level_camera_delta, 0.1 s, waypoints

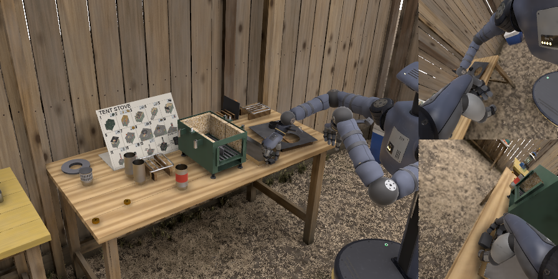R 314 1095 1892, 0 100 0, -82 0 -58, 29, tips 15 16 125, 15 77 125, 6 43 75, -10 40 66, -21 39 59. L 525 846 1584, 2 100 10, -15 10 -98, 20, tips 15 -29 124, 21 -64 125, 4 -64 125, -12 -65 122, -28 -67 110. Base. Camera 1836, 0 46 89, 100 -1 0

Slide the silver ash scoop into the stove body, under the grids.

R500500500500500500490t500508500i500493500m500500500r500500500l500500500 L500500500499500500501t499501500i500500500m500500500r500500500l500501500 B500500500
